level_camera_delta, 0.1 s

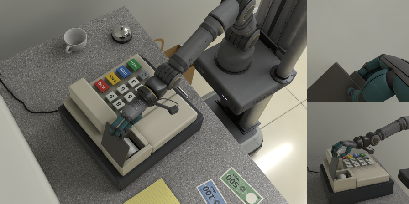R -51 979 472, -49 71 -51, -49 -70 -52, 13, tips 14 29 102, 17 54 104, 4 56 104. Camera 2140, 4 86 51, 100 -5 0

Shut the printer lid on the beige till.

R529513521501499499524t499484503i501510502m500505501
